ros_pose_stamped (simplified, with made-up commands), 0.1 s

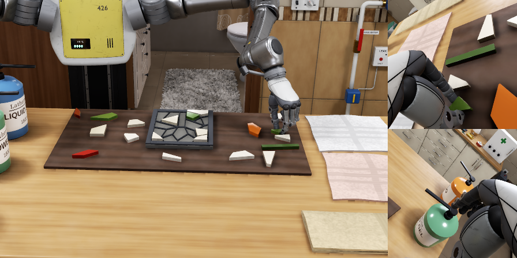R 614 -238 321, 0 0 -100, 100 0 0, 104, tips 9 -10 133, 25 112 135, 7 113 135, -11 113 131. L 663 550 25, 0 0 -100, -93 -37 0, 5, tips 16 -35 134, 17 -65 135, 7 -47 80, -11 -43 71. Base. Camera 2103 89 733, -89 13 -43, 13 99 1
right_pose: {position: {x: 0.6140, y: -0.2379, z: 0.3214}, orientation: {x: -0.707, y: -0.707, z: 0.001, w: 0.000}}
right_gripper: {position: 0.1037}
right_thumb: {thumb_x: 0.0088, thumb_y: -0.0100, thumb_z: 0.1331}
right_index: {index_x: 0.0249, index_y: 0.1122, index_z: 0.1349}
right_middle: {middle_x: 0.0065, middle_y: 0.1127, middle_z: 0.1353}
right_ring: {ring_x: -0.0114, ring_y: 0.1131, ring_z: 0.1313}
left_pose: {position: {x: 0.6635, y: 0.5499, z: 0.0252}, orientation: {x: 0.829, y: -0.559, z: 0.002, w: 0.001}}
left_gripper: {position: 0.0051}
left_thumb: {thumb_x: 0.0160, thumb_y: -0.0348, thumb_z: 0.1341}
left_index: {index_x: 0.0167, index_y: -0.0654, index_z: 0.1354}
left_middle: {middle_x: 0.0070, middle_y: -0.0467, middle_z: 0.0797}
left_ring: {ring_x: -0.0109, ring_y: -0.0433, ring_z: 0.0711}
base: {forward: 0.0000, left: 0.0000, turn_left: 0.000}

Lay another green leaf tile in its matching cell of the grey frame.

right_pose: {position: {x: 0.6139, y: -0.2377, z: 0.3215}, orientation: {x: -0.707, y: -0.707, z: 0.001, w: 0.001}}
left_pose: {position: {x: 0.6631, y: 0.5504, z: 0.0293}, orientation: {x: 0.829, y: -0.560, z: 0.001, w: 0.002}}
left_gripper: {position: 0.0000}
left_thumb: {thumb_x: 0.0170, thumb_y: -0.0453, thumb_z: 0.1312}
left_index: {index_x: 0.0188, index_y: -0.0538, index_z: 0.1316}
left_middle: {middle_x: 0.0070, middle_y: -0.0467, middle_z: 0.0767}
left_ring: {ring_x: -0.0109, ring_y: -0.0433, ring_z: 0.0683}
base: {forward: 0.0001, left: 0.0000, turn_left: 0.000}
